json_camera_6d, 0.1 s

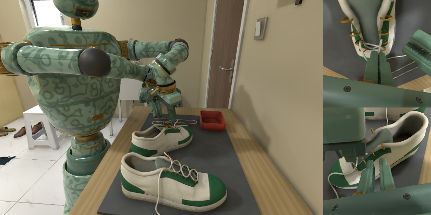R -16 27 693, 25 85 -46, -93 8 -37, 10. L 44 42 678, 19 85 50, -43 -38 82, 2. Base. Camera 406, 0 -93 -37
{"right": {"position": [-0.016, 0.027, 0.693], "rotation": [0.274, -0.522, -0.807, -0.927, 0.078, -0.366], "gripper": 0.010}, "left": {"position": [0.044, 0.042, 0.678], "rotation": [-0.883, 0.368, -0.292, -0.430, -0.382, 0.818], "gripper": 0.002}, "base": [0.000, 0.000, 0.000]}

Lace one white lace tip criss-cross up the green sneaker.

{"right": {"position": [-0.018, 0.026, 0.693], "rotation": [0.238, -0.514, -0.824, -0.929, 0.127, -0.348], "gripper": 0.010}, "left": {"position": [0.039, 0.045, 0.677], "rotation": [-0.883, 0.368, -0.292, -0.430, -0.382, 0.818], "gripper": 0.000}, "base": [0.000, 0.000, 0.000]}
